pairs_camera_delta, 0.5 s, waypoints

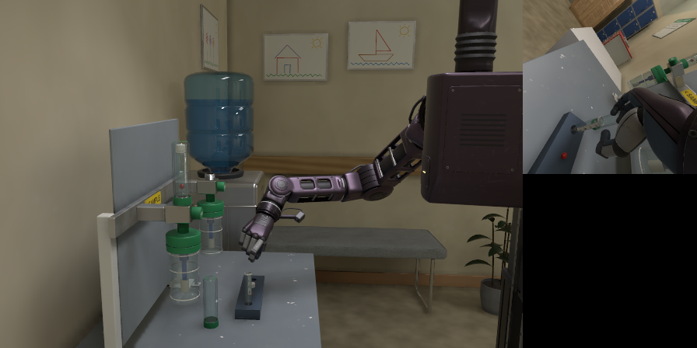R -20 214 1090, -31 95 7, -23 -1 -97, 17, tips 14 19 90, 14 60 91, 5 37 62, -8 34 56, -18 33 50. Base. Camera 519, 0 -99 -16

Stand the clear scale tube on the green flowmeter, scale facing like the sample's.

position x=-6 y=+16 z=-15 rotation rx=+10.9 ry=-8.5 rz=+5.8 grip=-1 thumb thumb_x=+0 thumb_y=+0 thumb_z=+0 index index_x=-1 index_y=+0 index_z=+0 middle middle_x=+0 middle_y=+0 middle_z=+1 ring ring_x=+0 ring_y=+0 ring_z=+0 little little_x=+0 little_y=+0 little_z=+0 | base forward=+0 left=+0 turn_left=+0.0
